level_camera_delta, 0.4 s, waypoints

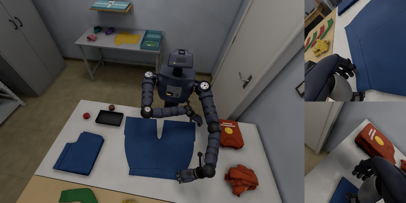R 387 1060 629, 0 100 0, 100 0 -8, 42, tips 15 18 124, 21 75 125, 4 75 126, -12 76 122, -27 78 109. L 230 1059 209, 0 100 1, 100 0 2, 42, tips 15 -19 124, 21 -75 125, 4 -75 125, -12 -76 122, -27 -78 109. Base. Camera 1908, 1 78 63, 100 -2 0

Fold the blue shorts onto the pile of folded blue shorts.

R500506501500500500501t500500500i500500500m500500500r500500500 L501506501499500500499t500500500i500500500m500500500r500500500l500499500
